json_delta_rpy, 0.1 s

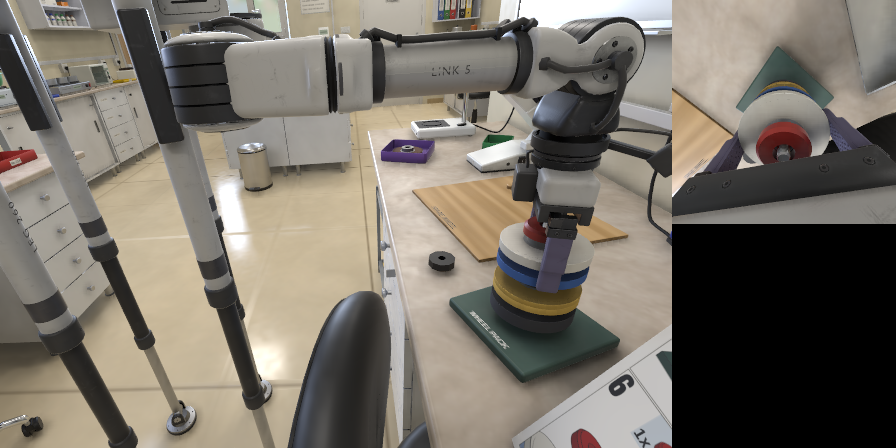R 524 -497 879, 0 0 -100, -64 -77 0, 99. Base. Camera 176 -765 1140, 26 84 -47, 94 -34 -8

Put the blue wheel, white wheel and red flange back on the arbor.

{"arm": {"position": {"x": 0.5, "y": 0.4, "z": -4.3}, "grip": 0.81}}
